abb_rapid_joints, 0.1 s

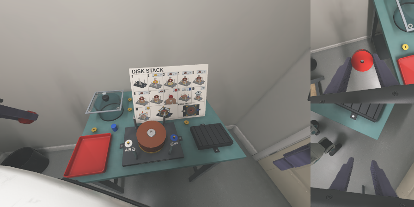R joints 64 74 -46 127 96 -109 14, 340 -329 1032, 0 0 -100, 60 -80 0, 42. L joints 116 127 -89 122 84 -93 8, 263 577 1043, 40 11 -91, 27 -96 0, 51. Torso joints 395. Base. Head 15 45. Camera 149 21 1366, 69 18 -71, 25 -97 0
T_ROB_R: MoveAbsJ [64.4,74.1,-46.1,126.6,96.0,-109.2,13.8], vmax, fine, tool0;
T_ROB_R: g_MoveTo 42.1;
T_ROB_L: MoveAbsJ [116.0,127.3,-89.1,121.9,83.9,-92.6,8.4], vmax, fine, tool0;
T_ROB_L: g_MoveTo 50.8;
Set_torso [394.7];
Set_base [0.0,0.0,0.0];
Set_head [14.6,44.9];

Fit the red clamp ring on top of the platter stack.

T_ROB_R: MoveAbsJ [64.0,74.3,-46.2,126.7,95.7,-108.8,13.7], vmax, fine, tool0;
T_ROB_L: MoveAbsJ [118.3,126.9,-90.5,122.3,83.0,-93.1,8.8], vmax, fine, tool0;
T_ROB_L: g_MoveTo 37.7;
Set_torso [397.2];
